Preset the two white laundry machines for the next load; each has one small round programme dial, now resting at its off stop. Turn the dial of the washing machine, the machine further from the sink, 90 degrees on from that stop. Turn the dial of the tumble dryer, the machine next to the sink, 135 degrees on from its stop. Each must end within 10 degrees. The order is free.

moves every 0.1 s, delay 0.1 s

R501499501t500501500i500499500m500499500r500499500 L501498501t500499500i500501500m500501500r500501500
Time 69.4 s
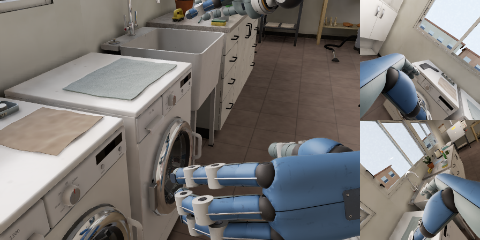C526 R515536530409535521522496598154t526483696i537667699m507668700r478668694e583418459 L523569355453540579586501551154t526517696i537333699m507332700r478331694e610459267

R501500501t500509502i500491501m500491500r500491500e496503503 L500499501501500499500t500491502i500509501m500509500r500509500
R501503500t500511502i500488501m500488500r500488500e493504508 L498500502502499498500t500489502i500512501m500512500r500512500
R501507499500501501500t500516501i500486501m500488500r500488500e487507516 L495503503505498497500t500484501i500514501m500512500r500512500
R501513498501501501500t500512500i500488500m500488500r500488500e480513522 L492506505509497494500t500488500i500512500m500512500r500512500
R501516497t500510500i500488500m500488500r500488500e476518526 L489510506512496492500t500490500i500512500m500512500r500512500
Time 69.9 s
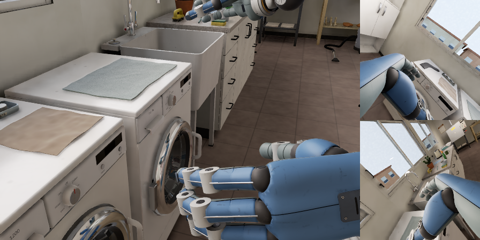C526 R515539530409535523523496597126t527500698i537650700m507654700r478654694e580419464 L521571356453537580585494552126t527500698i537350700m507347700r478346694e610461267

R501519496501501502500t500511500i500489500m500488500r500488500e475524518 L486512507515495490500t500489500i500511500m500512500r500512500
R501520496501501502500t500512500i500488500m500488500r500488500e478528505 L485513507516494489500t500488500i500512500m500512500r500512500
R501522495502501502500t500510500i500488500m500488500r500488500e480531495 L485512507516494488500t500490500i500512500m500512500r500512500
R501521495502501502500t500509500i500496500m500489500r500490500e480530500 L486512507516494488500t500491500i500504500m500511500r500511500
R502521496t500502500i500496500m500495500r500495500e479529511 L486512507516494488500t500498500i500504500m500505500r500505500
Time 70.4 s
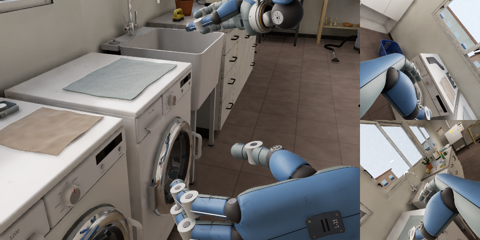C526 R515547527409532525525493597095t527513698i537633700m507636700r478636694e572428467 L514576359452525584578469553095t527487698i537367700m507364700r478364694e607467267

R502521497501501501500t500502500i500498500m500497500r500497500e480528513 L486513508516494488500t500498500i500502500m500503500r500503500
R501521496502501501500t500502500e483529505 L485512507515494488500t500498500
R500521495502501502500 L486513507515494488500
R500520495502501502500i500498500m500499500 L486512507515494488500i500502500m500501500
R501520496502500502500t500510499i500493499m500496499 L486512507515494488500t500490499i500507499m500504499
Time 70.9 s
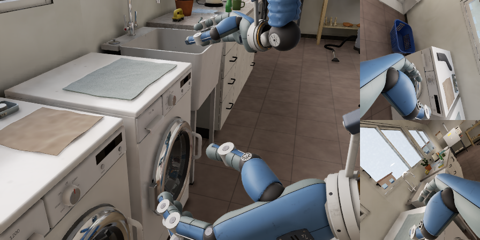C526 R515557525409529529528491596088t527518698i537631700m507632700r478632694e564441469 L507582362449511585565441547088t527482698i537369700m507369700r478368694e605475267

R501521496502500501500t500504500i500498500m500498500 L486512508515494488500t500496500i500502500m500501500
R501521496502500501500t500499500i500502500m500501500 L486512508515494487500t499500500i500498500
R501521496502501502500t500495500m500502500 L486512508516494487500
R501520496502501502500e490531500 L486511508516494487500m500499500
R501521496502501502500t500499500e488531510 L487512508515494488500
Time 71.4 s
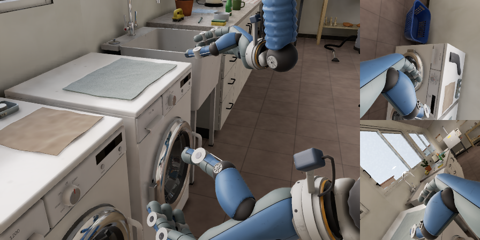C526 R515568523408525532529487595086t527519698i537631700m507631699r478632694e558458464 L499588366442499581545416531085t526480698i537369700m507370700r478368694e604487267

R501520496502500502500e488530514 L487511508515494488500t500501500
R500521497502500502500 L487511509515494488500
R501520497502499502500 L487510509516494488500
R501521496502500502500 L487511509515495488500
R501521496502500502500 L487511509515495487500
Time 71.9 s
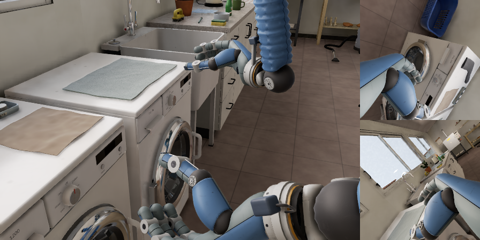C526 R515578521408520534531484594086t527519698i537631700m507631699r478632694e554473466 L491594370433491574525404511086t526481698i537369700m507369699r478368694e605500267

R500520496503500502500 L487510509515494487500
R501520496503499501500 L487510510516494488500
R502521497503499501500 L487510510516494488500
R502520496502500502500 L487511509516494488500
R501520497502500502500 L487509509515494488500
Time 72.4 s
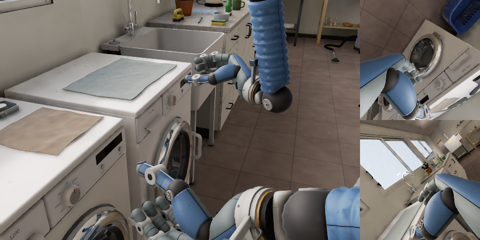C526 R515588519407516535531480593086t527519698i537631700m507631699r478632694e554487464 L484599373425487565505401486086t526481698i537369700m507369699r478368694e607515269

R501520496503500502500 L487510510515494488500
R501520497503499502500 L487509510515494488500
R502520496503499502500 L487509510516494488500
R502520497503499502500 L488508510516494488500
R502520497503499502500 L488509510516493488500
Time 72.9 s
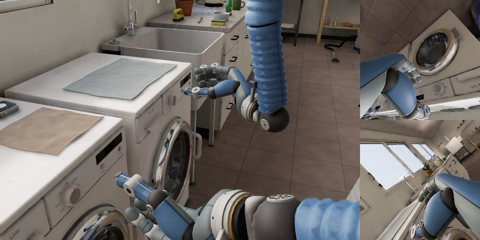C526 R515597517407510535532476592086t527519698i537631700m507631699r478632694e556502462 L477604377417488554488409461086t526481698i537369700m507369699r478368694e607528274

R502520497503499502500 L487508510515493489500
R502519497503499502500 L487508511515494489500
R502518498502499502500 L487508510515494488500
R502518498502499502500 L487508510516494488500e495525522
R502517497503499502500 L487507510516493488500e495524522
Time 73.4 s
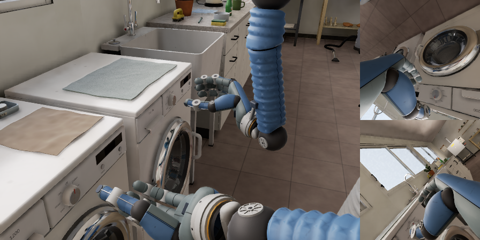C526 R516606515406504535533473591086t527519698i537631700m507631699r478632694e558516461 L470609381410493543476426437086t526481698i537369700m507369699r478368694e606538281

R502517497503499502500 L488508509514494489500
R502515498502499502500 L489506508513494490500
R502511499501499501500 L491504507510495493500
R502507499501499500500 L495502506507496495500
L498501503503498497500
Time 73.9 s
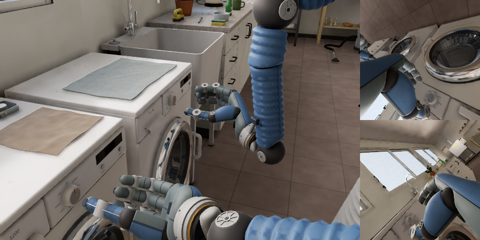C526 R516613514406500534533470590086t527519698i537631700m507631699r478632694e562526461 L465613384406499534472444422086t526481698i537369700m507369699r478368694e604545288

R501500500
hold
hold
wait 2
L501496501
R501498501 L502496502
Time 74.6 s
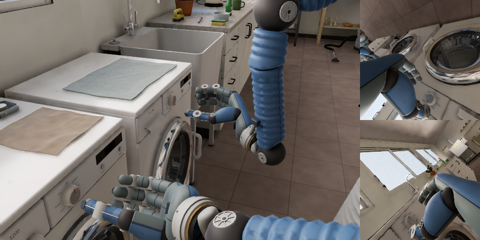C526 R516613514406500534532470590086t527519698i537631700m507631699r478632694e562526461 L464613384406500534472445421086t526481698i537369700m507369699r478368694e604545288

hold
hold
hold
R496499503t500503500i500497500m500498500r500498500 L495499502t500498500i500503500m500502500r500502500
R489500505t500511500i500489500m500490500r500489500 L489500504t500489500i500511500m500511500r500511500
R477500510500500501500t500504500i500498500m500499500r500494500 L476501508t501492500i500504500m500502500r500506500
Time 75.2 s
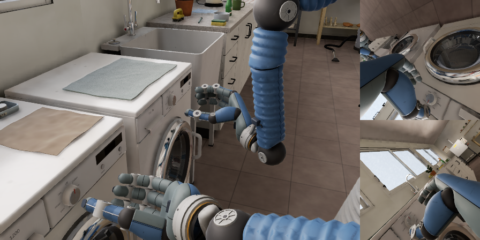C526 R516613514406500534532470590086t527519698i537630700m507631699r478632694e562526461 L464613384406500534472445421085t526481698i537370700m507370699r478368694e604544288

R469501513t501514499i500493500m500497500r500494500 L468503511t500499500i500502500m500502500r500502500
R471500513t500503500i500496500m500496500r500497500 L469501510500500501500t500497500i500504500m500504500r500503500
R480500509i500495500m500496500 L479499508t500493499m500504500r500504500
R492498504t499499500m500496500 L491498503t501479497i500512499m500507499
Rt500507499i500496499m500499500r500499500 Lt500498500i500501500m500501500
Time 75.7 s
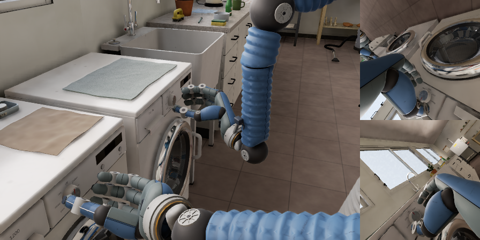C526 R503614519406499534533470590066t527530698i537620700m507622699r478622694e560527465 L451614388406499535472445421065t527470698i537380700m507378699r478378694e595546301

R501498500t501518497i500490498m500496499 Lm500501500
Rt500502500i500498500m500499500 L501498500
Rt499493501i500503501m500499501 Lt500504500
Rm500500501
Lt500501500
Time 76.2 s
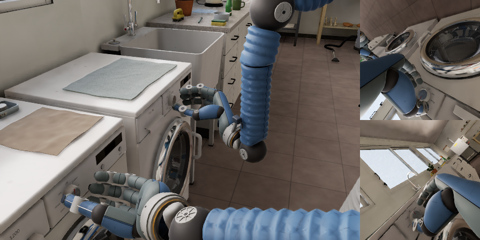C526 R503614519406500534532470590060t526533698i537618700m507620699r478621694e560526465 L451614388406499534472445421064t526469698i537380700m507380699r478379694e595546301

Ri500501500
L501499499
hold
hold
hold
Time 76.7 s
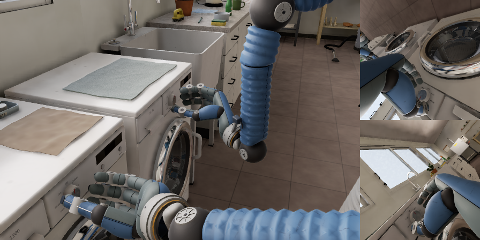C526 R503614519406500534532470590064t526530698i537619700m507620700r478621694e560526465 L451614388406499534472445421064t526470698i537380700m507380699r478379694e595546301

hold
R499499501 L499497502
R497499502 L497497503500499499500
R495499503 L495497504e494502514
R495499503 L495498503
R495498503 L495498502
R495499503500499499500 L496498503
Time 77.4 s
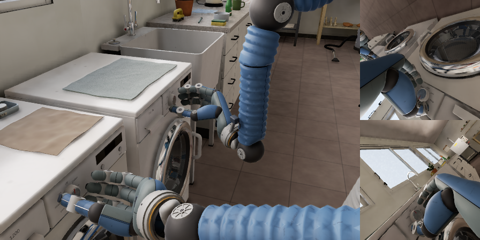C526 R501614519406499534533470590064t526530698i537619700m507620700r478621694e560527466 L449614389406500533472445421064t526470698i537380700m507380699r478379694e594546303

R495498503 L495497503
R495498502 L495498503
R495498502 L495498502
R494498502 L495498502
R501498500 L501498500
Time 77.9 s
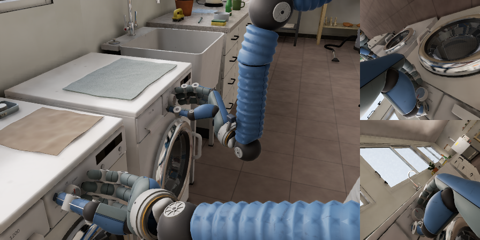C526 R499614520406500533531470590064t526530698i537619700m507620700r478621694e560526466 L447614390406500533472446421064t526471698i537381700m507380699r478379694e592546306

L502497500
hold
hold
hold
L501498500
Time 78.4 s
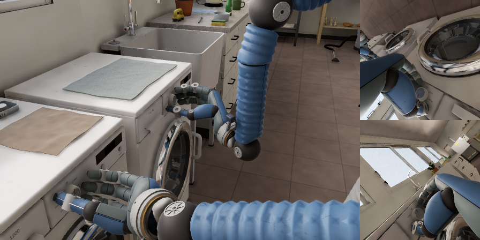C526 R499614520406500533531470590064t526530698i537619700m507620700r478621694e560526467 L447614390406500533472445421064t526470698i537380700m507380699r478379694e592545306

hold
R499499501 L501498500
R497499502500501501500
R496499503
R501498500500500500500
hold
R501498500i500501500
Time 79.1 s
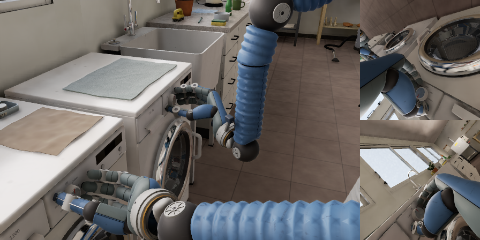C526 R498614520406500533532470590064t526530698i537619700m507620700r478621694e560526467 L447614390406500533472445421064t526470698i537380700m507380699r478379694e592545306

hold
hold
hold
R502499501t500502500i500499500m500498500r500498500 L502498500t500498500i500502500m500501500r500502500
R502499501499501500500t500505500i500495500m500495500r500495500 L503498499t500495500i500505500m500505500r500505500
R502498501m500495500r500495500 Lr500505500
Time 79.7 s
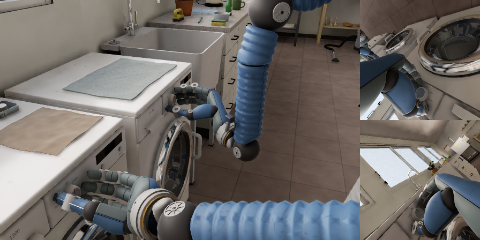C526 R498614521406500534532470590061t526531698i537618700m507618700r478619694e560526467 L447614390406500533472445421061t526469698i537382700m507381699r478381694e592545306

Rt500505500i500495500m500495500r500495500 Lt500495500i500505500m500504500r500505500
R501498501t500504500i500495500m500495500r500495500 Lt500496500i500505500m500504500r500505500
Rt500504500i500495500m500495500r500495500 Lt500496500i500505500m500504500r500505500
Rt500504500i500495500m500495500r500495500 Lt500496500i500505500m500504500r500505500
Rt500504500i500495500m500495500r500495500 Lt500496500i500505500m500504500r500505500
